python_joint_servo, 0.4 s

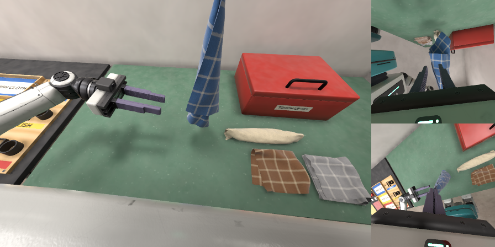R joints 131 17 -86 63 128 -104 -88, 447 -31 1247, 6 29 -95, -54 -79 -28, 2. L joints 41 66 -49 107 152 -59 -85, 398 111 996, -5 -99 -14, 100 -5 0, 36. Torso joints 311. Base. Head 6 54. Camera 142 7 1270, 58 6 -81, 10 -99 0
right.servo_j([2.291, 0.289, -1.507, 1.100, 2.241, -1.807, -1.532])
right.gripper.move(0.002)
left.servo_j([0.714, 1.153, -0.855, 1.868, 2.652, -1.032, -1.489])
left.gripper.move(0.036)
torso.move(0.311)
base.move(0.000, 0.000, 0.000)
head.move(0.101, 0.949)

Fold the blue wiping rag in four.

right.servo_j([2.292, 0.290, -1.506, 1.102, 2.241, -1.805, -1.531])
right.gripper.move(0.000)
left.servo_j([0.714, 1.155, -0.854, 1.868, 2.653, -1.033, -1.489])
